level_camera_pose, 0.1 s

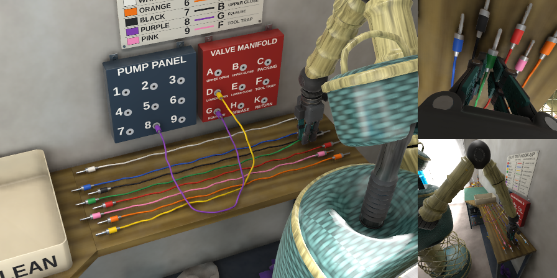R 337 1164 1414, 5 100 2, 40 0 -92, 14. Base. Camera 2007, 1 64 77, 100 -1 0
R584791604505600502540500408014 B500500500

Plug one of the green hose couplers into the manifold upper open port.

R581781603504600503550500413000
